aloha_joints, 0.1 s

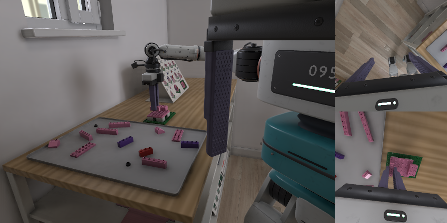R joints 90 118 -84 98 -89 96 30, 197 -646 77, 0 0 -100, -76 -64 0, 14. L joints 113 26 -80 90 -68 109 -111, 428 104 264, 0 0 -100, 0 -100 0, 128. Torso joints 276. Base. Camera 582 201 386, -44 -83 -34, -88 48 -3
[1.976, 0.459, -1.400, 1.575, -1.187, 1.903, -1.929, 1.00, 1.573, 2.052, -1.462, 1.704, -1.561, 1.682, 0.522, 0.11, 0.276, 0.000, 0.000, 0.000]

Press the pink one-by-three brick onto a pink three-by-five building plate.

[1.976, 0.459, -1.400, 1.575, -1.187, 1.903, -1.929, 1.00, 1.572, 2.052, -1.462, 1.703, -1.561, 1.682, 0.522, 0.00, 0.276, 0.000, 0.000, 0.000]
